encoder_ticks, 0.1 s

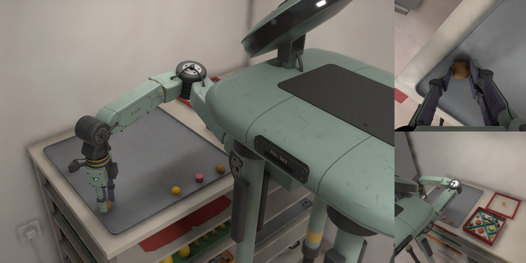R joints 12 104 -86 118 -76 87 58, 505 318 37, 0 0 -100, 75 -66 0, 33. Torso joints 586. Base. Camera -371 615 868, 68 -49 -55, -59 -81 -1
2183,3231,1071,3395,1184,3037,2709,33,586,0,0,2048

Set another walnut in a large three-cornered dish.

2215,3246,1096,3406,1209,3048,2733,29,586,0,0,2048
